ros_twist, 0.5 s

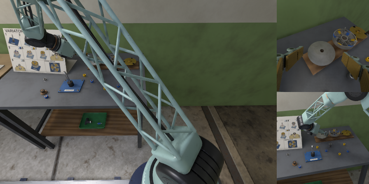R 908 -30 100, 16 -70 -69, -97 -24 2, 130. Base. Camera 44 163 607, 55 -40 -74, -59 -81 0

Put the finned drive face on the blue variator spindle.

twist: {linear: {x: 0.004, y: -0.014, z: -0.018}, angular: {x: 0.00, y: 0.00, z: 0.00}}
gripper: {position: 0.130}
cmd_vel: {linear: {x: 0.000, y: 0.000}, angular: {z: 0.000}}
